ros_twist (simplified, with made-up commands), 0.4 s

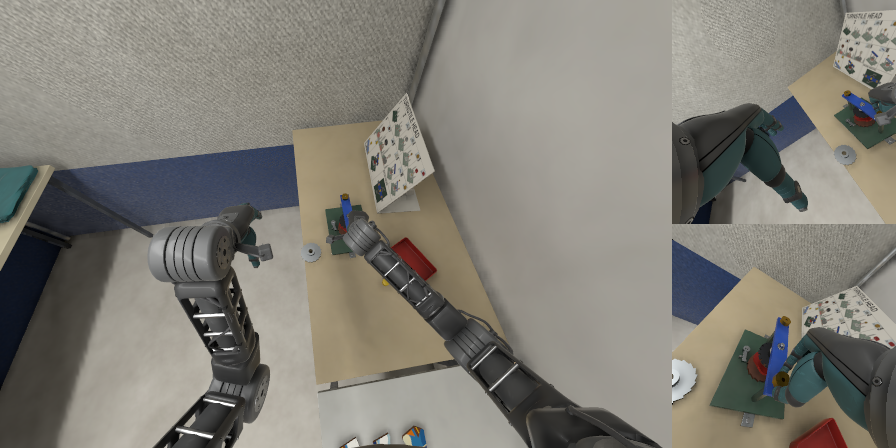R 543 -118 137, 0 0 -100, 97 -24 0, 11, tips 15 28 124, 16 63 125, 7 44 69, -10 40 61. L 451 140 380, 0 0 -100, -100 0 0, 96, tips 15 12 123, 21 -106 124, 4 -106 125, -13 -107 122. Base. Head -9 63. Camera 223 -9 849, 45 -7 -89, -15 -99 0

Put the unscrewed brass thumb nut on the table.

right_twist: {linear: {x: 0.000, y: 0.000, z: 0.015}, angular: {x: 0.00, y: 0.00, z: 0.00}}
right_gripper: {position: 0.000}
right_thumb: {thumb_x: 0.000, thumb_y: 0.000, thumb_z: 0.000}
right_index: {index_x: 0.000, index_y: 0.000, index_z: 0.000}
right_middle: {middle_x: 0.000, middle_y: 0.000, middle_z: -0.009}
right_ring: {ring_x: 0.000, ring_y: 0.003, ring_z: -0.008}
left_twist: {linear: {x: 0.000, y: 0.000, z: 0.000}, angular: {x: 0.00, y: 0.00, z: 0.00}}
left_gripper: {position: 0.096}
left_thumb: {thumb_x: 0.000, thumb_y: 0.000, thumb_z: 0.000}
left_index: {index_x: 0.000, index_y: 0.000, index_z: 0.000}
left_middle: {middle_x: 0.000, middle_y: 0.000, middle_z: 0.000}
left_ring: {ring_x: 0.000, ring_y: 0.000, ring_z: 0.000}
cmd_vel: {linear: {x: 0.000, y: 0.000}, angular: {z: 0.000}}
head: {pan: 0.00, tilt: 0.00}
